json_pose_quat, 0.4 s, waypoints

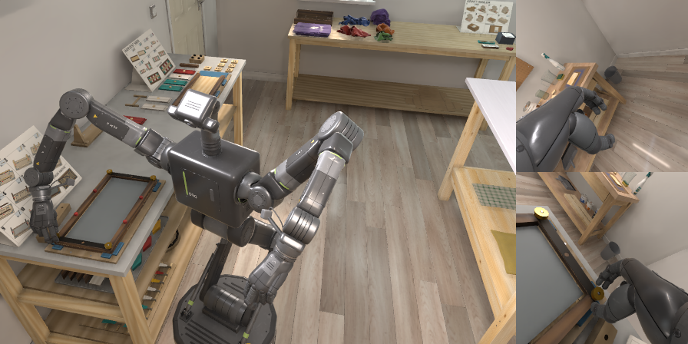R 389 -453 61, 0 -1 -100, 72 70 -1, 32, tips 14 23 124, 24 70 126, 7 70 126, -10 40 66, -21 39 60. L 331 394 271, 0 0 -100, -95 30 0, 46, tips 15 -16 124, 24 -77 125, 6 -77 125, -10 -40 66, -22 -39 60. Base. Camera 832 674 1119, -68 -40 -62, -52 85 1
{"right": {"position": [0.389, -0.453, 0.061], "rotation": [0.003, 0.389, 0.921, -0.004], "gripper": 0.032, "thumb": [0.014, 0.023, 0.124], "index": [0.024, 0.070, 0.126], "middle": [0.007, 0.070, 0.126], "ring": [-0.010, 0.040, 0.066], "little": [-0.021, 0.039, 0.060]}, "left": {"position": [0.331, 0.394, 0.271], "rotation": [0.002, 0.592, -0.806, 0.002], "gripper": 0.046, "thumb": [0.015, -0.016, 0.124], "index": [0.024, -0.077, 0.125], "middle": [0.006, -0.077, 0.125], "ring": [-0.010, -0.040, 0.066], "little": [-0.022, -0.039, 0.060]}, "base": [0.000, 0.000, 0.000]}

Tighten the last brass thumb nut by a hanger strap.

{"right": {"position": [0.388, -0.454, 0.060], "rotation": [-0.002, 0.177, 0.984, -0.004], "thumb": [0.015, 0.023, 0.124]}, "left": {"position": [0.332, 0.393, 0.271], "rotation": [0.002, 0.592, -0.806, 0.001], "index": [0.024, -0.076, 0.125], "little": [-0.021, -0.039, 0.059]}}
